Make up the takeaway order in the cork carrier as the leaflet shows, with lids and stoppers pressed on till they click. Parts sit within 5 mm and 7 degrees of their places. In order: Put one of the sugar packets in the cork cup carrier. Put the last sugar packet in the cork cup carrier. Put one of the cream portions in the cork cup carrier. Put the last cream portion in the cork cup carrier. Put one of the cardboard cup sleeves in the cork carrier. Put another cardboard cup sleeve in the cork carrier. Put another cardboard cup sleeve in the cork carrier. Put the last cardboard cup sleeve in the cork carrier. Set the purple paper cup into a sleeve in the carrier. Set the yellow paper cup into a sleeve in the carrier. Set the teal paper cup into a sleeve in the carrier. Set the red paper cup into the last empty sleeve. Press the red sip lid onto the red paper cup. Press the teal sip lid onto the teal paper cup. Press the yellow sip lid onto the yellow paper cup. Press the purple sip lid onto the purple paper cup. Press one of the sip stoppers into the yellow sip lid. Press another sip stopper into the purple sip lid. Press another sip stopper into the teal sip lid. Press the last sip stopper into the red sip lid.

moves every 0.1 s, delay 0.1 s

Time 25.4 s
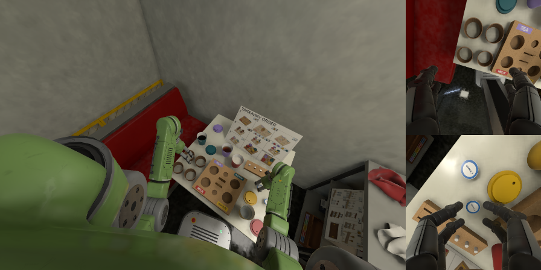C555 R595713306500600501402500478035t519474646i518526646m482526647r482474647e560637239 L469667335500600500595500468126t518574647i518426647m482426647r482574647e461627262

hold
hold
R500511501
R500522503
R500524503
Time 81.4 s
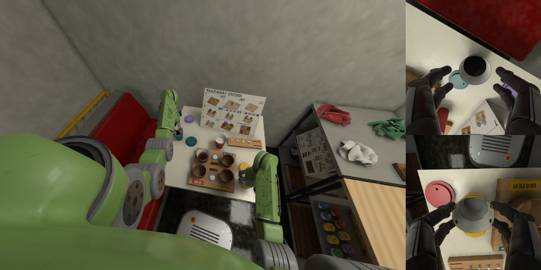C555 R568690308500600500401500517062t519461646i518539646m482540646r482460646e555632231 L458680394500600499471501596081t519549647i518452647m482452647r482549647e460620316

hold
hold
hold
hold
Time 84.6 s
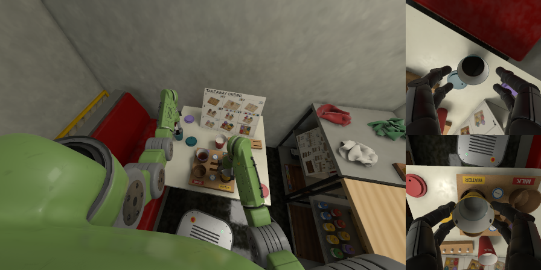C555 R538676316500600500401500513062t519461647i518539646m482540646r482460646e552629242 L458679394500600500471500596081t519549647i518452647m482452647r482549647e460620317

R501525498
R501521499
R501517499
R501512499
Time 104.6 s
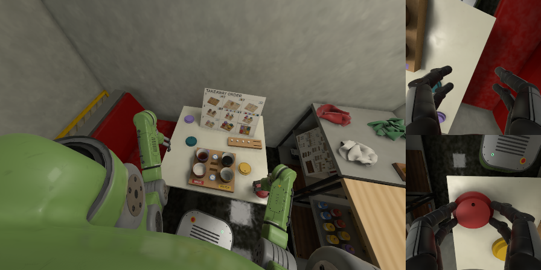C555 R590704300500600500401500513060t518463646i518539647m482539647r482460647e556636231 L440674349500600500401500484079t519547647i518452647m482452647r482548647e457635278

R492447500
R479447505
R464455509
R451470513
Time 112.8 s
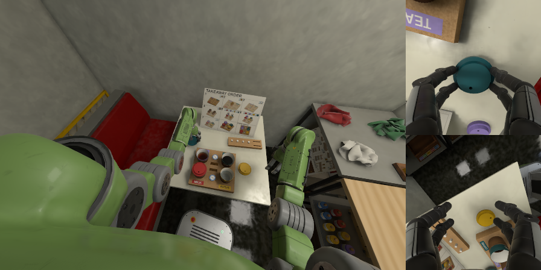C555 R601674327500600500439500421079t519452646i518548647m482548647r482452647e568620257 L485701384500600500400500499060t519537646i518461647m482462647r482540647e470630308

L527485488499534500500
L528487488499535500500
L527488488500535500500
L526488488500534500500
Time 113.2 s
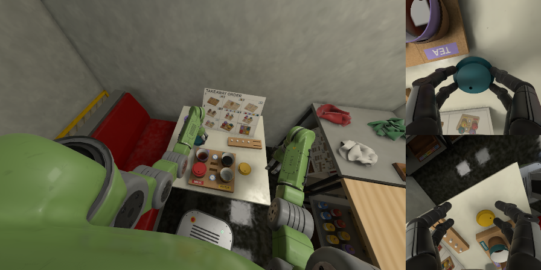C555 R601674327500600500439500421079t519452646i518548647m482548647r482452647e568620257 L496695379500600500412500547060t519537646i518461647m482462647r482540647e474630305

R499499499 L526488487500534500500
L526488487500534500500
L525489485499534500500
L524488484499534500500
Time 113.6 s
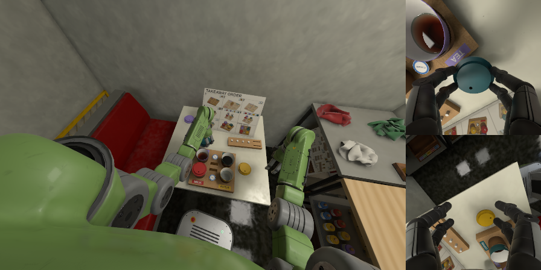C555 R601674327500600500439500421079t519452646i518548647m482548647r482452647e568620257 L507690374500600501445499584060t519537646i518461647m482462647r482540647e478630302

L523488483500534500500
L522489482500534500500
L521489482500534500500
L521489481499535500500
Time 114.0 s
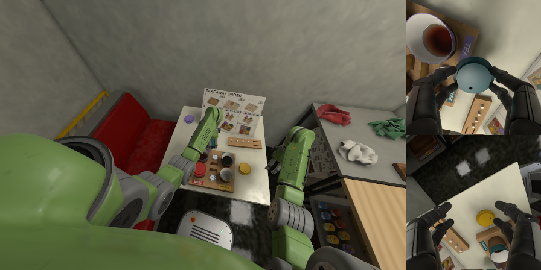C555 R601674327500600500439500421079t519452646i518548647m482548647r482452647e568620257 L517686368500600500492500600060t519537646i518461647m482462647r482540647e482630299

L520488480499535500500
L519488479500534500500
L519488478500534499500
L519489477500534500500
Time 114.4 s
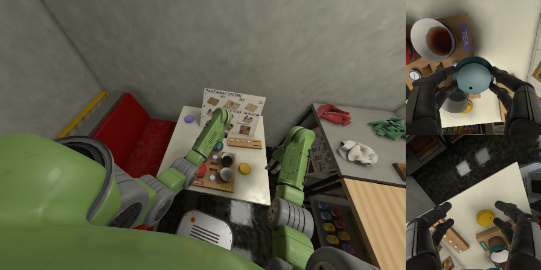C555 R601674327500600500439500421079t519452646i518548647m482548647r482452647e568620257 L526681360500600500541500591060t519537646i518461647m482462647r482540647e484629295

L518489476499534500500
L517490476499534500500
L517491477500535500500
L517494477500534500500
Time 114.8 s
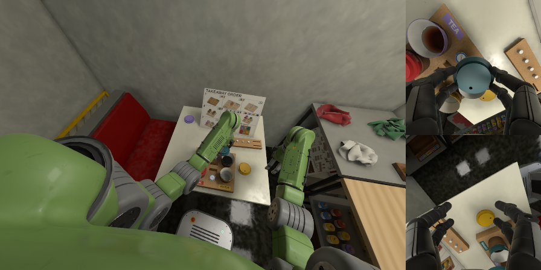C555 R601674327500600500439500421079t519452646i518548647m482548647r482452647e568620257 L534677350500600500580500560060t519537646i518461647m482462647r482540647e486628291

L516498478499532500500
L513504482499525500500
L508509488500517500500
L503507494500508499500
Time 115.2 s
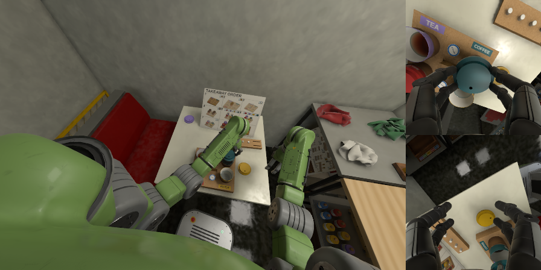C555 R601674327500600500439500421079t519452646i518548647m482548647r482452647e568620258 L541676342499600500598501519060t519537646i518461647m482462647r482540647e488628288

hold
hold
hold
L499499499500500500500
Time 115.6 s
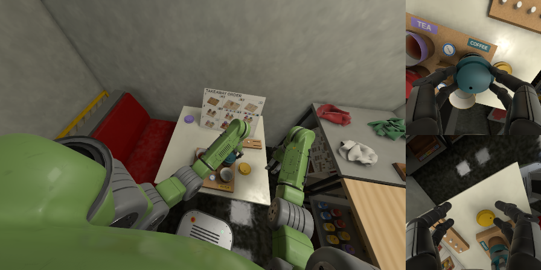C555 R601674327500600500439500421079t519452646i518548647m482548647r482452647e568620257 L542678340500600500599500512060t519537646i518461647m482462647r482540647e488628286

L499500500
L499506501
L498512502
L498513501
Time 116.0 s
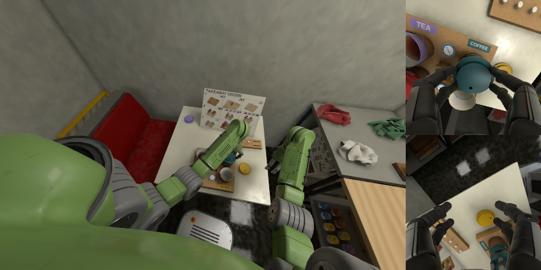C555 R601674327500600500439500421079t519452646i518548647m482548647r482452647e568620258 L542680341500600500599500512060t519537646i518461647m482462647r482540647e488629287

L498511500
L499508499
L499506499
L499505500
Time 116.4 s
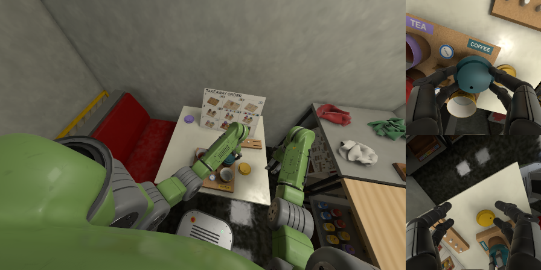C555 R601674327500600500439500421079t519452646i518548647m482548647r482452647e568620257 L542684341500600500599500512057t519534646i518462647m482463647r482540647e488630287

L499507500
L499508500
hold
hold
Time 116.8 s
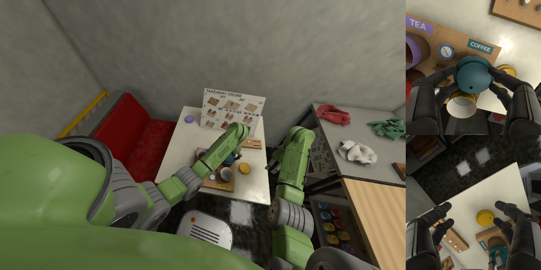C555 R601674328500600500439500421079t519452646i518548647m482548647r482452647e569620259 L542685342500600500599500512057t519534646i518461647m482462646r482540647e488630288

L499504500t499492498i500520496m500519496r500479496
L499501500t499499500i500510499m500509499r500489499
Lt499507500i500499500m500498500r500499500
Lt499510501i500495500m500494500r500504500
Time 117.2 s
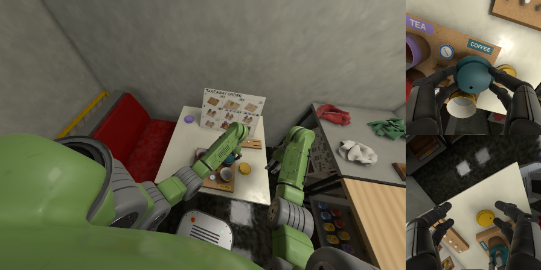C555 R601674328500600500439500421079t519452646i518548647m482548647r482452647e568620258 L542684342500600500599500512058t519535646i518461647m482462646r482540647e488630287

L499499499t500510500i500494500m500493500
L499494499i500494500m500494500r500505500
L499483499t500502500i500497500
L499470499i500499500m500499500r500501500
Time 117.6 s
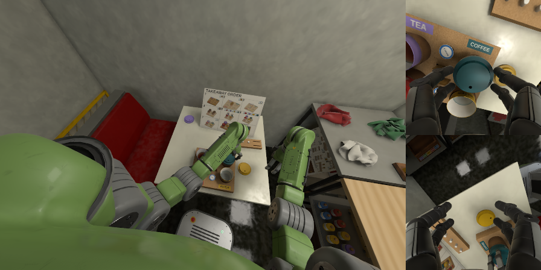C555 R601674327500600500439500421079t519452646i518548647m482548647r482452647e568620257 L542683341500600500599500512073t519545646i518456647m482455646r482544647e488630286

L499455499t500499500i500501500m500501500
L499447499t500499500
L499452499
L499465499
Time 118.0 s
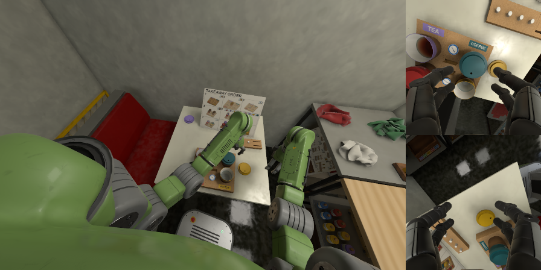C555 R601674327500600500439500421079t519452646i518548647m482548647r482452647e568620257 L542665341501600501599499512073t518544646i518456647m482456646r482544647e489624288

Re500501501 L500482500e503483503
L500494500
L499499499
hold
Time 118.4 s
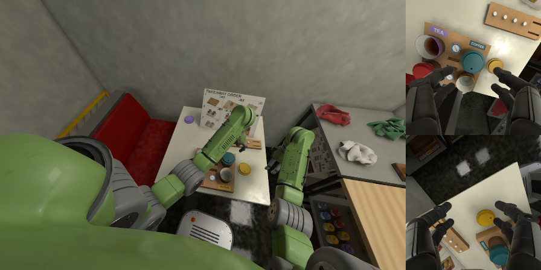C555 R601675327500600500439500421079t519452646i518548647m482548647r482452647e568621258 L542659341500600500599500512072t518544646i518456647m482456646r482544647e490619289

B501500500
B506503496
B517509489
B529515482
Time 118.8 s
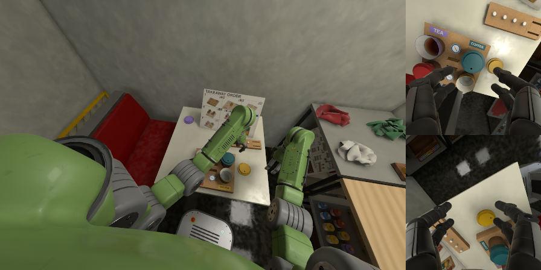C555 R600675328500600500439500421079t519452646i518548647m482548647r482452647e568621258 L542659342500600500599500512072t518544646i518456647m482456646r482544647e489619289

B539520476
B546523472
B549524470
B548523471
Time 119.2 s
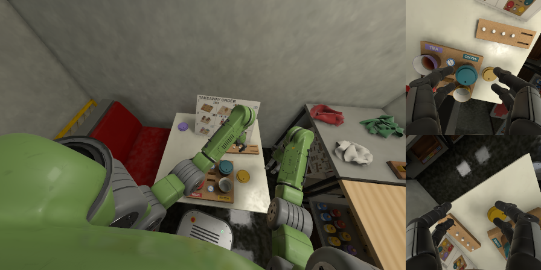C555 R601675328500600500439500421079t519452646i518548647m482548647r482452647e569621256 L542659342500600500599500512072t518544646i518456647m482456646r482544647e490619286

B542521474
B533517479
B522511485
B510505493
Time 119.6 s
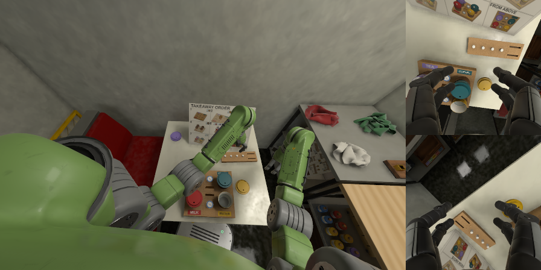C555 R600675326500600500439500421079t519452646i518548647m482548647r482452647e568621254 L542659340500600500599500512072t518544646i518456647m482456646r482544647e489618285

hold
hold
hold
hold
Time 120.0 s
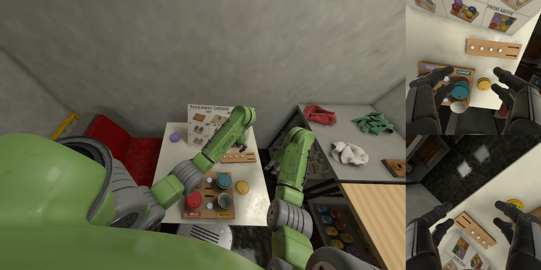C555 R600675327500600500439500421079t519452646i518548647m482548647r482452647e568621258 L542658341500600500599500512072t518544646i518456647m482456646r482544647e489619289

hold
hold
hold
hold
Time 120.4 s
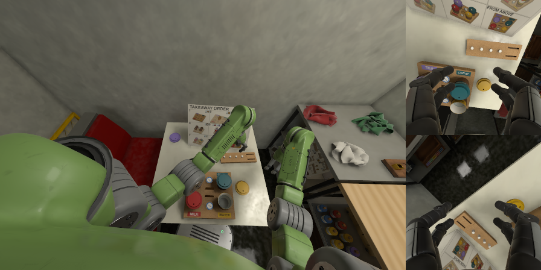C555 R601675327500600500439500421079t519452646i518548647m482548647r482452647e568621257 L542659341500600500599500512072t518544646i518456647m482456646r482544647e490619288

hold
hold
R499501500 L499502500
R499508500e501508502 L499508500e501508501
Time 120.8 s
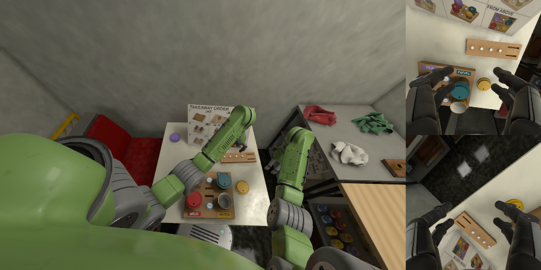C555 R601675327500600500439500421079t519452646i518548647m482548647r482452647e568621258 L542659341500600500599500512072t518544646i518456647m482456646r482544647e490619289

R499516500e500516501 L499516500e501516501
R499521499e500521501 L499522499e500521501
R499520499e500521501 L499521499e500521501
R499517499e501520501 L499517499e501519501
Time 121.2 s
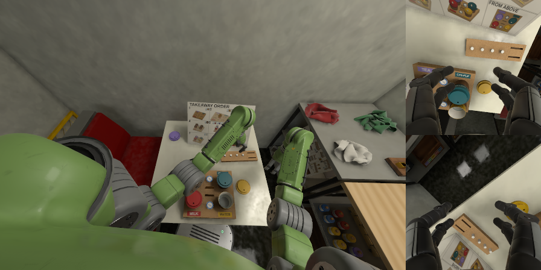C555 R600676327500600500439500421079t519452646i518548647m482548647r482452647e568620257 L542660341500600500599500512072t518544646i518456647m482456646r482544647e490618288

R499509499e501512502 L499509499e501513501
Le502505501
hold
R499500499
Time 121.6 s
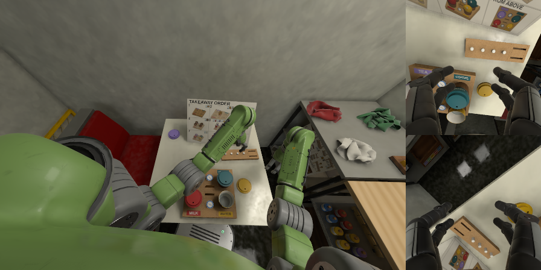C555 R600675327500600500439500421079t519452646i518548647m482548647r482452647e568621257 L542659341500600500599500512072t518544646i518456647m482456646r482544647e490619289

hold
L498500500t500501500i500499500m500499500r500501500
R493501495 L491501503500498500500t500504500i500496500m500496500r500504500
R484504490500499500500 L480503507500495500500
R470508482500497500500 L464505514500492500500
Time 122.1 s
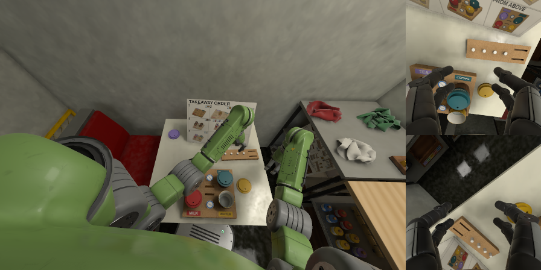C555 R599676326500600500439500421079t519452646i518548647m482548647r482452647e567621257 L539659342500600500599500514076t518546646i518454647m482454647r482546647e489619288

R459511476500496500500 L451506519500489500500r500501500
R453513472500497500500 L444507522500487500500
R451514470500497500500 L442508523500486500500
R452514471500496500500 L442508524500486500500
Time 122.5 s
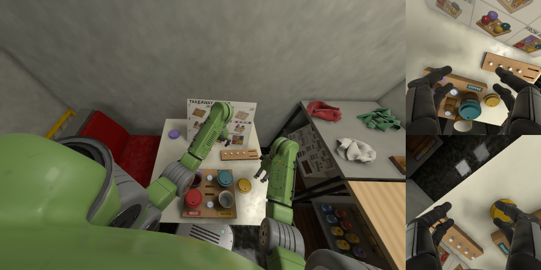C555 R582680316500600500443501418079t519452646i518548647m482548647r482452647e560626245 L520662350501600500595500530080t518548646i518452647m482452646r482548647e481622288

R454514472500496501500 L442508524500486501500
R463512477499497501500 L443509524501486501500
R473509483499498501500 L443509524501486501500
R485505491 L443508526500486501500
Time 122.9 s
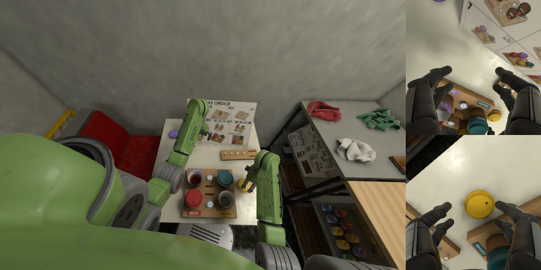C555 R565686306501600500447501415079t519452646i518548647m482548647r482452647e555629230 L496666361501600500587499549080t518548646i518452647m482452646r482548647e472624290

R494502496 L444508528500486501500
L447508532501486501500
L450509535501486501500
L453509539501486501500
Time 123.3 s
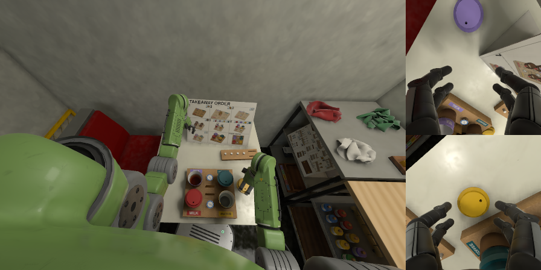C555 R563687304500600500447500415079t519452646i518548647m482548647r482452647e555629227 L472670373501600499575500566080t518548646i518452647m482452646r482548647e466624297

L456510542501486501500
L461517540501488501500
L468527535501490500500
L479531523502493500500
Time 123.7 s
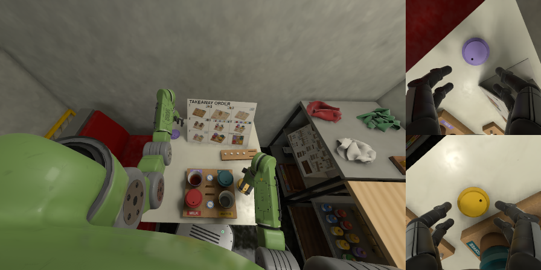C555 R563687304500600500447500415079t519452646i518548647m482548647r482452647e555629227 L454677390500600498562501579080t518548646i518452647m482452646r482548647e459620312

L491527511502496501500
L499518503
hold
L502500499
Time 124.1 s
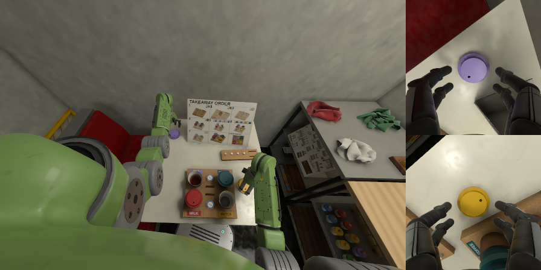C555 R563687304500600500447500415079t519452646i518548647m482548647r482452647e555629227 L450687395500600499557501582080t518548646i518452647m482452646r482548647e456618318

L501499499501500500500
hold
R501507499
R502517498
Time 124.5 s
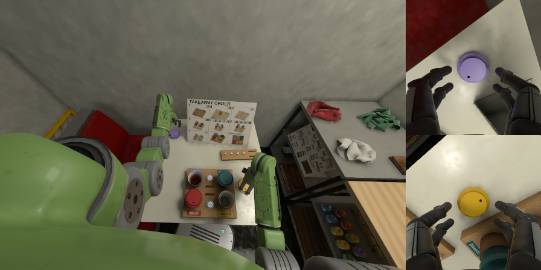C555 R563687304500600500447500415079t519452646i518548647m482548647r482452647e555629227 L450687395500600500557500582080t518548646i518452647m482452646r482548647e456619318

R502522498
R501520499t500502500i500499500m500499500r500501500
R500515499t500507500i500493500m500493500r500506500
R500511498t500512500i500488500m500488500r500512500
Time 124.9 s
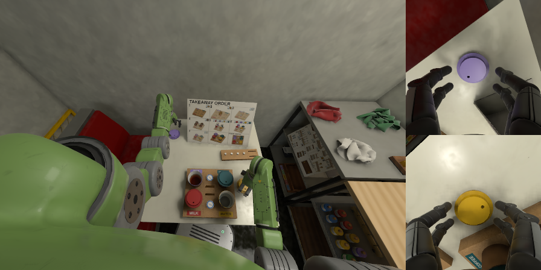C555 R563695304500600499447499415078t519453646i518548647m482548647r482452647e555632227 L450687395500600500557500582080t518548646i518452647m482452646r482548647e456619318

R500506499t500511500i500488500m500488500r500512500
Rt500502500i500496500m500497500r500503500
Rt500507499i500488499m500488499r500511499
Rt500511498i500481497m500481497r500518497
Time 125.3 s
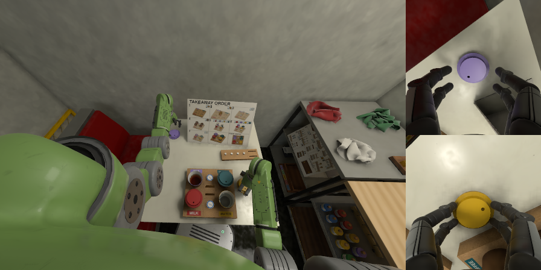C555 R563697304500600500447500415060t519463646i518539647m482539647r482460647e555632227 L450687395500600500557500582080t518548646i518452647m482452646r482548647e457619318

Rt500514498i500478496m500477496r500522496
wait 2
R501493498
R501481498
R500464499
R498450498
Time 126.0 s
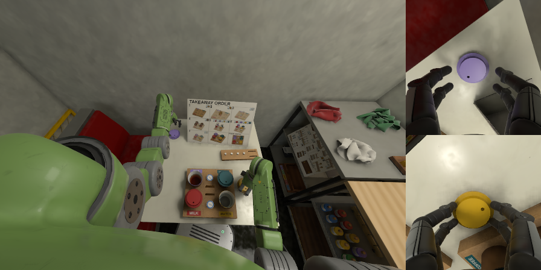C555 R563694303500600500447500415060t519463647i518539647m482539647r482460647e555632227 L450687395500600500557500582080t518548646i518452647m482452646r482548647e456618318

R490445492
R479447485
R467461476
R458478469499501500500
